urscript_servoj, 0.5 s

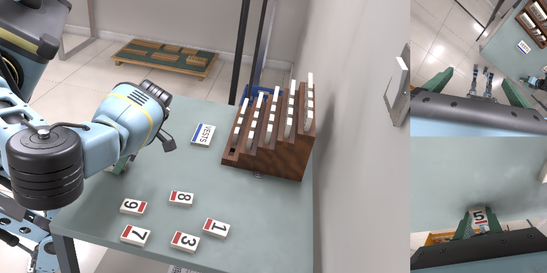R joints 135 64 -108 127 113 -86 -102, 337 -260 15, -36 12 -92, -31 -95 0, 33. L joints 167 24 -94 73 -53 115 -125, 474 154 384, 0 0 -100, 0 -100 0, 110. Torso joints 330. Base. Camera 356 -959 594, 22 79 -58, 97 -21 8
servoj([2.3570, 1.1239, -1.8818, 2.2239, 1.9684, -1.5016, -1.7820]) # right
rq_move(179) # right
servoj([2.9234, 0.4267, -1.6415, 1.2672, -0.9249, 2.0097, -2.1771]) # left
rq_move(0) # left
set_torso([0.330])
set_base([0.000, 0.000, 0.0000])

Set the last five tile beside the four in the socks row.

servoj([2.4684, 1.0630, -1.8183, 2.2483, 1.8568, -1.5506, -1.6493]) # right
rq_move(255) # right
set_base([0.000, 0.000, -0.0002])
